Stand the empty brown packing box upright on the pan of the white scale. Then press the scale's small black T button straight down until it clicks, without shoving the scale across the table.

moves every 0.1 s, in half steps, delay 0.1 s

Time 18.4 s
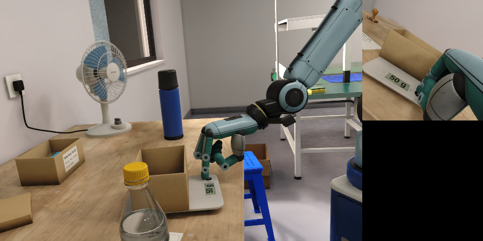C514 R510576420460591487409459493000t526552596i519564650m507552589r488548579l474546571e639464451

R502524501
R500500500500500500500i498495498
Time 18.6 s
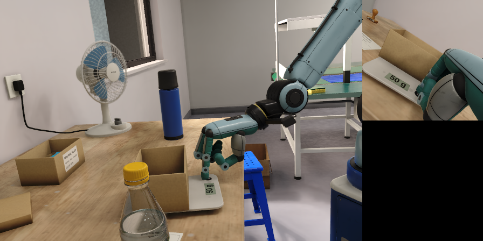C514 R510576420459590486409458493000t526552596i519564650m507552589r488548579l474546571e639464451

Ri498494498
Ri499487496
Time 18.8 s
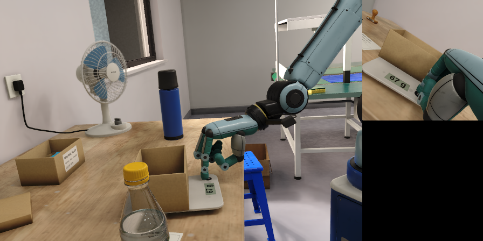C514 R510576420459590486410458493000t526552596i519563650m507552589r488548579l474546571e639464451

R500502500501500498500i499487496
R502502499
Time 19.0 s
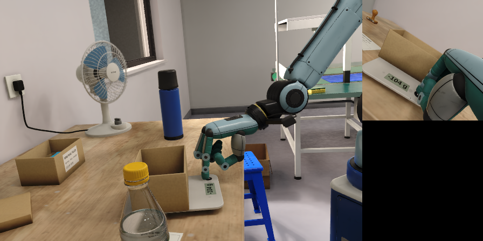C514 R510576420459590486410458493000t526552596i520560649m507552589r488548579l474546571e639464451

Ri499490496
Ri499492497
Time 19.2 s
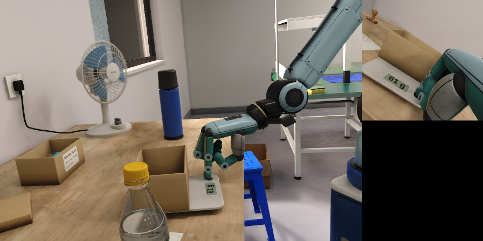C514 R510576420459590487409458493000t526552596i521556648m507552589r488548579l474546571e639464451

R502494501499500498500i500494497
R502482501
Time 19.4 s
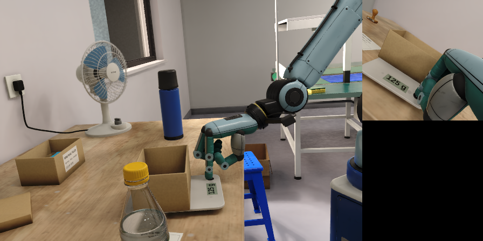C514 R510575420460591487409458493000t526552596i521554647m507552589r488548579l474546571e639464451

R504460501i499495498
R506438500i498501500
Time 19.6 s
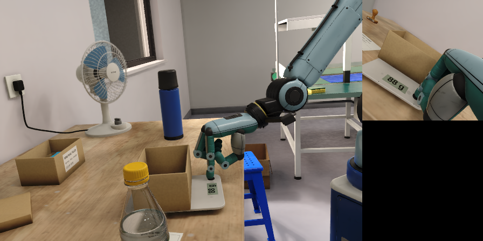C514 R510574420460591487409459493000t525551596i521551646m507552589r488548579l474546571e641463451

R515414500i498505502
R527400498i497506502
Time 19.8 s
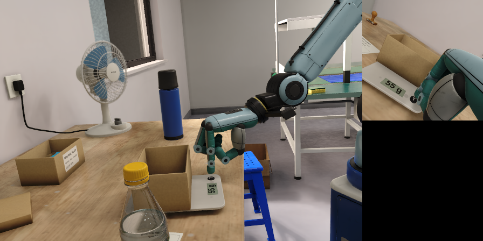C514 R511569420460591487409459493000t525551596i521552646m507552589r488548579l474546571e645461452

R539396499
R548402499i498503501
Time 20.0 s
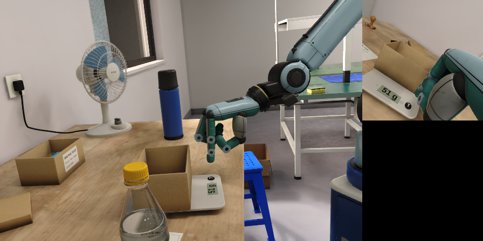C514 R513561420460591487409459493000t526552596i521556648m507552589r488548579l474546571e652459454

R548416499i499501500
R541430498
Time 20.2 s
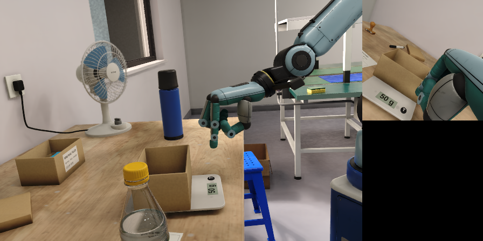C514 R517553420460591487409459493000t526552596i520557648m507552589r488548579l474546571e658455455

R533448499
R523462500
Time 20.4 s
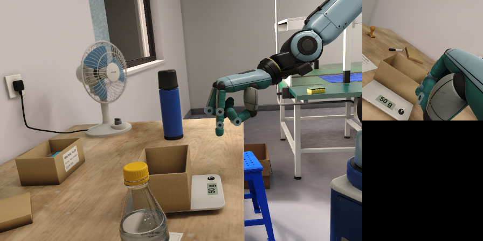C514 R520547420460591487409459493000t526552596i520557648m507552589r488548579l474546571e662452457

R513478500i500499500
hold
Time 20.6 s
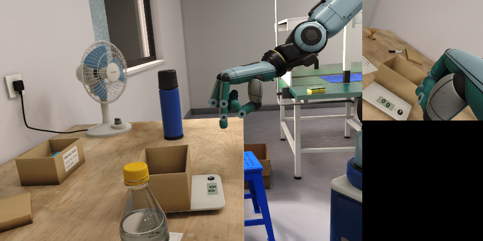C514 R522544420460591487409459493000t526552596i520557648m507552589r488548579l474546571e663450457

Ri500499500
hold
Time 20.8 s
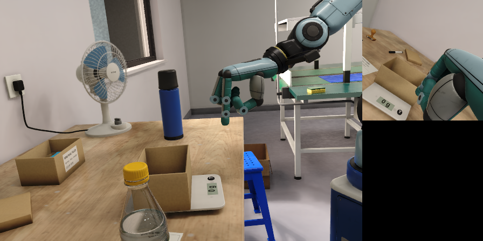C514 R522544420460591487409459493000t526552596i520557648m507552589r488548579l474546571e663450457

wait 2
Rt499501507i499509502m500500503r500499500
Rt497493532i499528506m499504523r500498513l500498505
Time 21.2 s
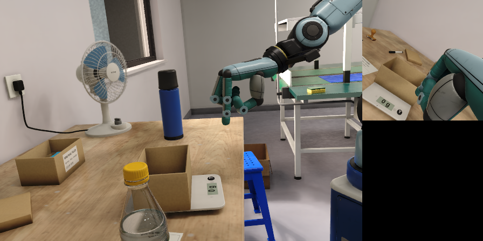C514 R522544420460591487409459493000t526552596i521556648m507552589r488548579l474546571e663450457

Rt495466550i498550504m498528549r499506540l501498527
Rt494445542i502559498m498557553r497547562l497525554
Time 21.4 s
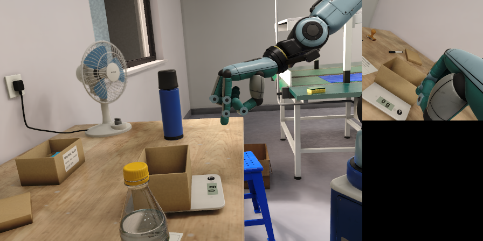C514 R522544420460591487409459493007t523544628i519582653m506557615r487545596l475543580e663450457

Rt495444519i503536497m499566534r498568551l491566549
Rt498467503i503520496m500546511r499558524l492570524
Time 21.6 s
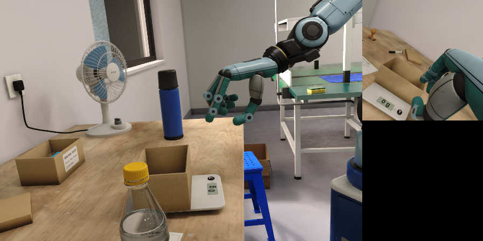C514 R522544420460591487409459493073t519511648i520612651m505591645r487571636l472555616e663450457

Rt499486498i504507498m500521500r499532503l497550497
Rt500495499r499518498l501518494
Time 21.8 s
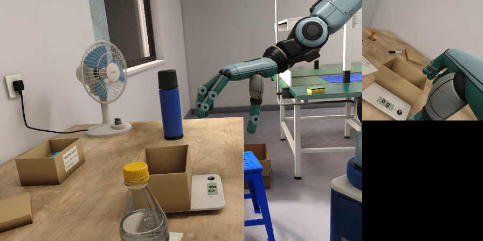C514 R522544420460591487409459493113t518490648i522621649m505621650r486611647l466609629e663450457

Rm500502500l501509496
Rl500504498
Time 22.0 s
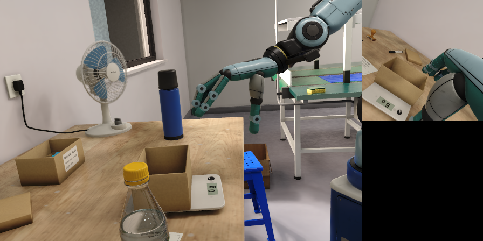C514 R522544420460591487409459493114t518488647i525620650m505624649r485622646l467619624e663450457

hold
hold
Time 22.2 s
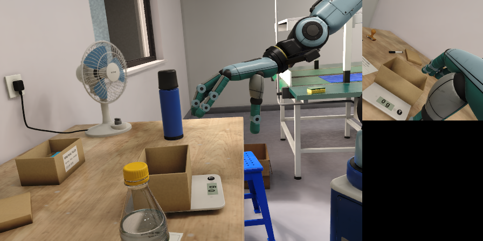C514 R522544420460591487409459493114t518487647i525620650m505625649r485625645l467622623e663450457

Rl500501499
hold
hold
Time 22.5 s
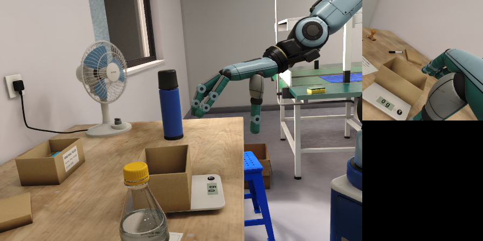C514 R522544420460591487409459493114t518487647i525620650m505624649r485625645l467621623e663450457

hold
hold
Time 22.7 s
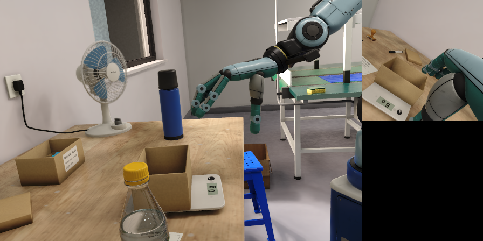C514 R522544420460591487409459493114t518487647i525620650m505624649r485625645l468619624e663450457

hold
hold
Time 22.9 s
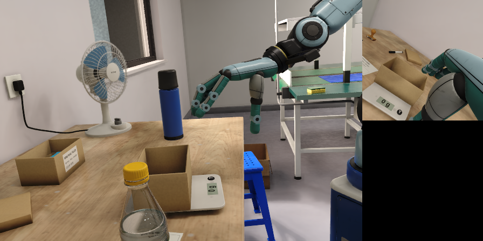C514 R522544420460591487409459493114t518487647i525620650m505624649r485625645l468619624e663450457

hold
hold
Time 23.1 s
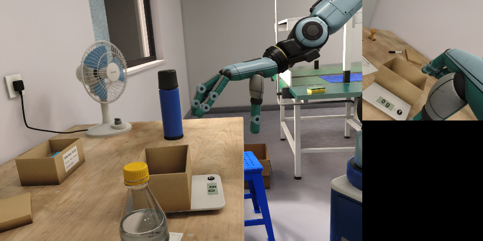C514 R522544420460591487409459493114t518487647i525620650m505624649r485625645l468619624e663450457

hold
hold
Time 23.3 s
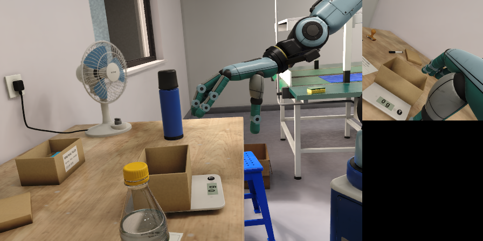C514 R522544420460591487409459493114t518487647i525620650m505624649r485625645l468619624e663450457

done
